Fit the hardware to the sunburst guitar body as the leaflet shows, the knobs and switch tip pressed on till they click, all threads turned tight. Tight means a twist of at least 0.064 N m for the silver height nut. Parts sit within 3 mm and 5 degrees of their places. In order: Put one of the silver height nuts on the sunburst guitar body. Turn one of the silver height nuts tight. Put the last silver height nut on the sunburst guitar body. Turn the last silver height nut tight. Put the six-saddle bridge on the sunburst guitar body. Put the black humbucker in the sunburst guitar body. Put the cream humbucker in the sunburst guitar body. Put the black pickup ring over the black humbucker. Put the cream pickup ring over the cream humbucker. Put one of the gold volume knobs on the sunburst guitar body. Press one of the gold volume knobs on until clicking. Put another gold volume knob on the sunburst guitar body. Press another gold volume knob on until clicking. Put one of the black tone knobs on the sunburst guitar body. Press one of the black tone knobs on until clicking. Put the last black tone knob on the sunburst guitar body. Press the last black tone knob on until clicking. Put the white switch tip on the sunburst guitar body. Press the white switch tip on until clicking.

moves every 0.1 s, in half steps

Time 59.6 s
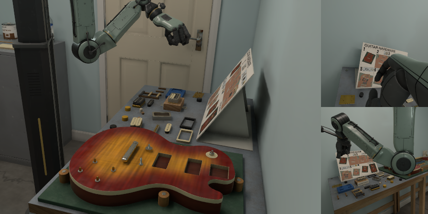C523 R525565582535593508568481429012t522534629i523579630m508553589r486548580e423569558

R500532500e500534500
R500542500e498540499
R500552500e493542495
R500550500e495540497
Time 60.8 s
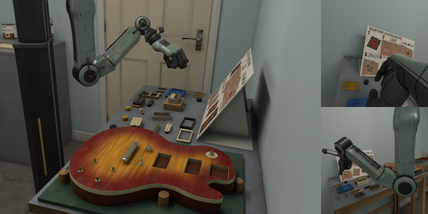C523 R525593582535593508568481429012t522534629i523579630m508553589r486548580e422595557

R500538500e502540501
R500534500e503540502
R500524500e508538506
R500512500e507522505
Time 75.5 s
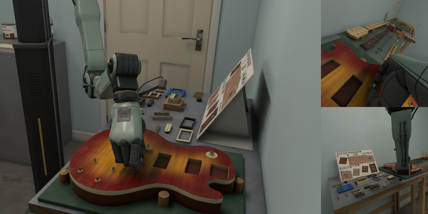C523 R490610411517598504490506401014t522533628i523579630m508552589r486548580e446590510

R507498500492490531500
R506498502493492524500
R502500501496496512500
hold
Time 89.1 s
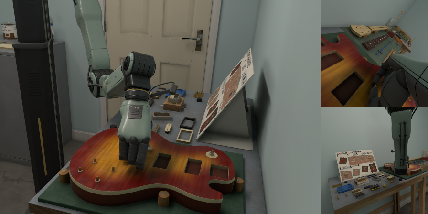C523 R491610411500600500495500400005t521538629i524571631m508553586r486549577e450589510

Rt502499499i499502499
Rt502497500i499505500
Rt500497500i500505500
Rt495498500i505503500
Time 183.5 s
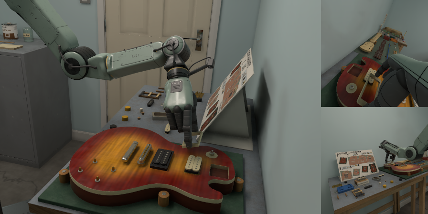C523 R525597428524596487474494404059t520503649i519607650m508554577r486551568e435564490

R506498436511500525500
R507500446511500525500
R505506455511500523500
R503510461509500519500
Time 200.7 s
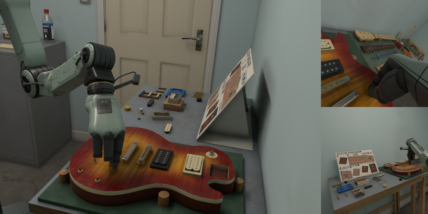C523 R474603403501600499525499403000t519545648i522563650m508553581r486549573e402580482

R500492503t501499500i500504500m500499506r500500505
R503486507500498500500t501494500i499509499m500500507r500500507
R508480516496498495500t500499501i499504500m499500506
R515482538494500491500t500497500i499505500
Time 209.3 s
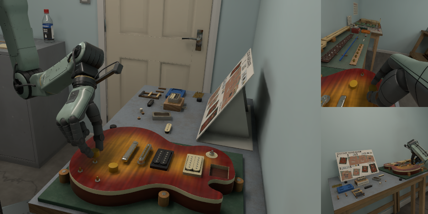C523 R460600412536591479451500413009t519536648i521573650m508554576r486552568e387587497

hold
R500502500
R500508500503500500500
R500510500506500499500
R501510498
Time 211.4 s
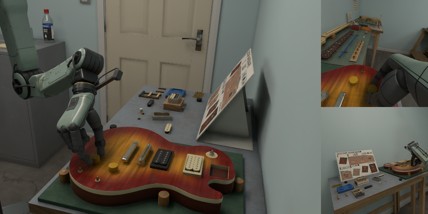C523 R460605412537591481451502413017t519531649i520578650m508554576r486552568e387588498

Rt500499500i500503500m500501504r500498505
Rt500502500m500498508r500499506
R502492501502500504500m500498510r500499506
R502484501504500508500t500502500i500496500m499498510r500498508
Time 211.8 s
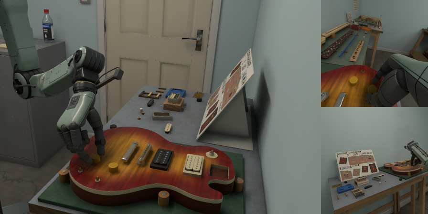C523 R460604412535592482451502413016t519532649i520581650m508552585r486550574e387587497

R503480500506500512500t500505500i500493500
R504482498507500517500t500505500
R506490499509500519500i501493500r500500501
R506496499509500519500t500504500i501493500
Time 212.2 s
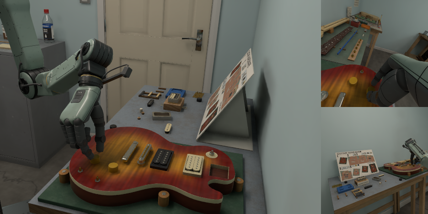C523 R460601412523597488450501413007t520537649i521573651m508552589r486548580e394585493

R504498498509500519500t500504500i501493500
R503498500510500517500t500504500i501493500
R501500498508500513500t500504500i501493500
R501502498504500508500t500504500
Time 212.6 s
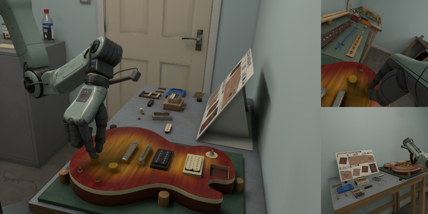C523 R460601412512599494450501413000t520541649i522565651m508552589r486548580e401582488

R500504500t500505500
R500506500t500505500
R500510500t500505500
R500514500t500506500
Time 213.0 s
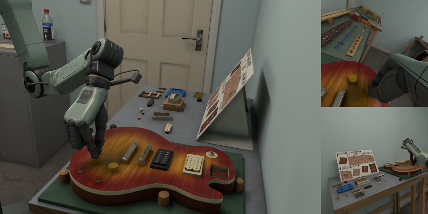C523 R460602412512599494450501413000t520545649i523561650m508552589r486548580e401582488

R500520500t500503499i500499500
R500528500t500505498i500498499m500500499r500500499
R500534500500500503500t500505498i500497499m500500498
R500538503t501513496i502491497m501500496r500500496
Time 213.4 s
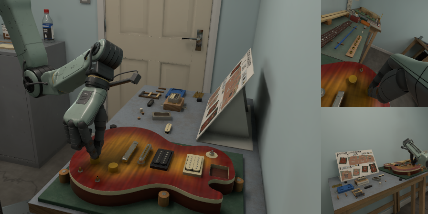C523 R460602411512599492450499414000t520545649i523560650m508552588r486548579e401582488

R502540504i502488496
Rm500500496r500500496
Rm500500496r500500497
Rm500500496r500500497
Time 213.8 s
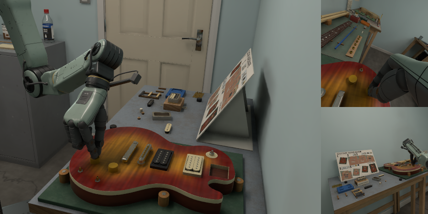C523 R460602412512599492450499414000t520545649i523559650m508552583r486548574e401582489

R503534502r500500497
R503516502t501508497i501494498m500500501r500501500
R502496504t500500499i499505500m500500505r500500504
R503488507502496501500t500494500i498515502m500500507r500500507
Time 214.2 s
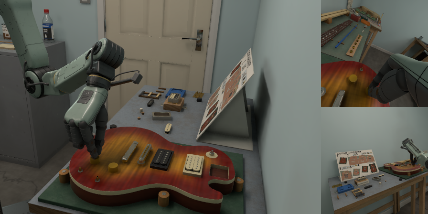C523 R461602412511599494450500413000t519545648i522562650m508552585r486548575e402582488

R502482514498492499500t500502500i499504500m500500506r500500506
R504480532492482497500t500500501i499504500
R508480547486470495500t500498500i500502499
R508488562482456494500t500492500i499508500
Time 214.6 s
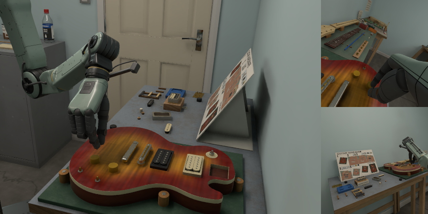C523 R462597420515598489467494406000t519543649i522569650m508552589r486549579e397585493

R506494568479446495500t500489500i499511500
R500498569477444494500t500488500i499511500
R498500565478442497500i499508500
R499502560480440501500i499505500
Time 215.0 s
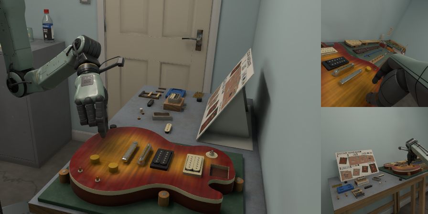C523 R463597434523595481510478403017t519531649i520581650m508552589r486549579e377590506

R501502557482440502500t500498500
R501502554484440506500
R499504553486438510500
R497504552486438510500
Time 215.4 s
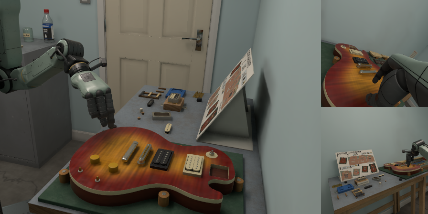C523 R463597446526595480553469421018t519530649i520582650m508552589r486549579e361589515

R497504549486440510500
R499504550487440508500
R500506549487440508500
R498506548487442511500
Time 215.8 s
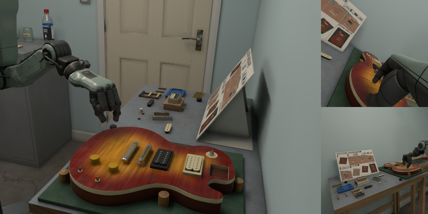C523 R463598458527594482584467457018t519530649i520582650m508552589r486549579e354588520

R497508549487442511500
R497510552488442514500
R498510555488440516500
R498512558488440521500
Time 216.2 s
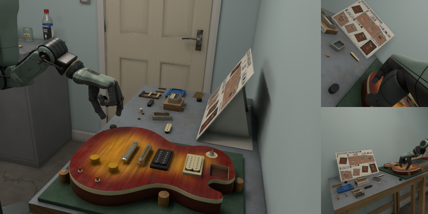C523 R462600470524596483597476501018t519530649i520582650m508552589r486549579e355588520

R497514559488442524500
R496520564487446525500
R495526565488450524500
R493530554490460517500
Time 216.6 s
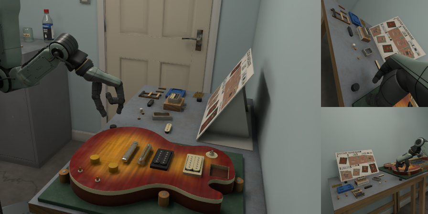C523 R461605483514597480591495540018t519530649i520582650m508552589r486549579e360589516

R495534541494470513500
R499530526497482508500
R500522510499492504500
R500512503
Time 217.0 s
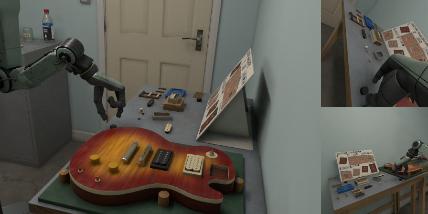C523 R460611488511597479586501551018t519530649i520582650m508552589r486549579e360589515

hold
R500502500
hold
R500500500
hold
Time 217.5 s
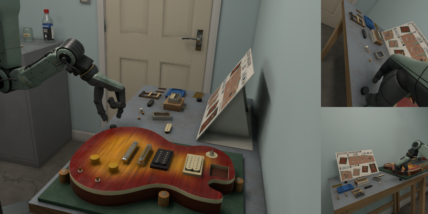C523 R460611488511597479586501551018t519530649i520582650m508552589r486549579e360589515

R500504500
R503516500
R504528498
R505534496
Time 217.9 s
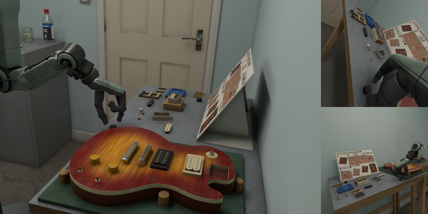C523 R461615488511597479586501551018t519530649i520582650m508552589r486549579e359589515

R504532498
R504522498
R501512498
R500506500
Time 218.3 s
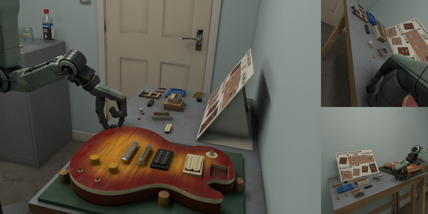C523 R462620487511597479586501551018t519530649i520582650m508552589r486549579e358589516

R500502500
hold
Rt500504500i500497500
Rt500506500i500495500
Rt500506500
Rt500505500i501495500
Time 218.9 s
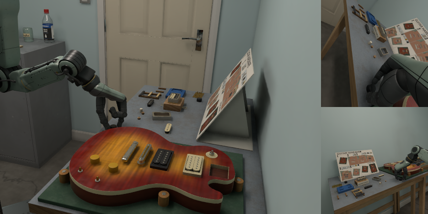C523 R462620487511597479586501551013t519534649i520579650m508552589r486549579e358589516

Rt500505500i501495500
Rt500500499i500499500
Rt501505498i501495498m500500499r500500499
Rt501511497i501489497m500500496r500500496
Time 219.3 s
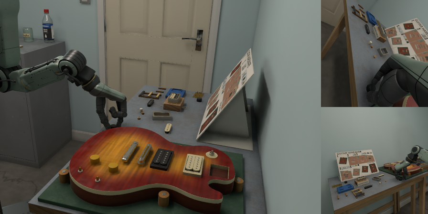C523 R462620487512597479586501551009t520536648i521576650m508552589r486549579e358589516

Rt501516496i502485496
Ri502486496m500500496r500500496
Ri502486496m500500496r500500497
Rt502515496m500500496r500500497
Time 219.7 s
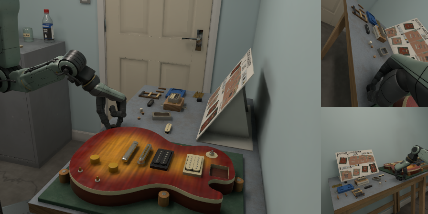C523 R462620487512597479586501551007t519538648i521576650m508553583r486549574e358589516

Rm500500496r500501497
Rm500500496r500501497
hold
R500498500m500500496r500501497
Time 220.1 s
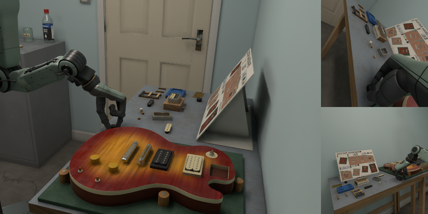C523 R462620487511597479586501551007t519538648i521576650m508553579r486550571e358589516

R498490499
R497474493500500497500
R498456482502500494500m500501498r500501498
R501444464503500492500
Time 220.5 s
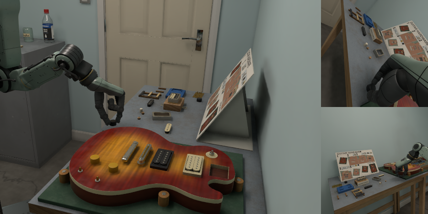C523 R461614485514597480586498551007t519538648i521576650m509553576r486551568e359589516

R504436442504502488500
R508436420504502483500
R511442402504504483500
R512450393502506487500
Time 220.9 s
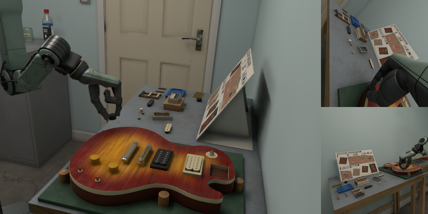C523 R464599465526595483586485548008t519538648i521576650m509554575r486551567e369590510

R512458386497508490500
R513468382495512494500
R514476380494512498500
R512482379494512501500
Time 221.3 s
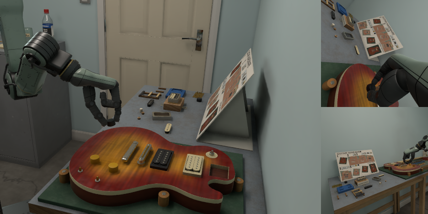C523 R466592439528593478589483542008t519538648i521576650m509554575r486551567e381588495

R511488378495514504500
R510494379496514509500
R510500382498514513500
R508506388500514517500
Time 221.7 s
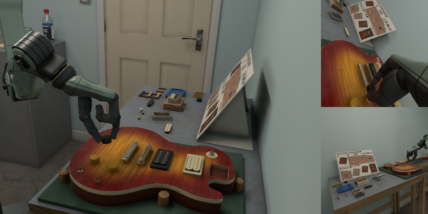C523 R468591412519595475594490533008t519538648i521576650m509554575r486551567e390582477

R502516401502512518500
R499524418501510516500
R496530440502506511500
R495532462501504508500
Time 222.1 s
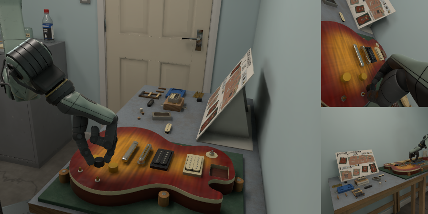C523 R466597395507597477596499527008t519538648i521576650m509554575r486551567e395575464

R497528483
R500518497
R499508502
hold
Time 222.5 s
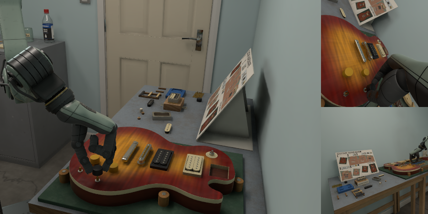C523 R466600394506597477596500527008t519538648i521576650m509554575r486551567e395575463

hold
hold
R502502501
R500506500498500499500
R498510499
